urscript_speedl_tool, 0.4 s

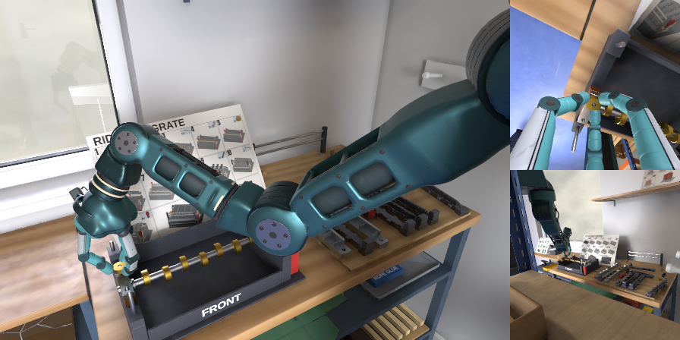R -258 453 492, 1 100 0, 91 -1 40, 19, tips 0 -19 152, 13 8 151, -16 9 152. Base. Camera 562, -1 46 89, 100 1 0

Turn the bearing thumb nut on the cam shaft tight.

speedl(in_tool([0.002, 0.000, 0.000, 0.01, -0.01, 0.05]), a=5)
rq_move(215)
set_thumb([0.000, -0.030, 0.009])
set_index([0.031, 0.019, 0.013])
set_middle([-0.034, 0.020, 0.015])
set_base([0.000, 0.000, 0.000])
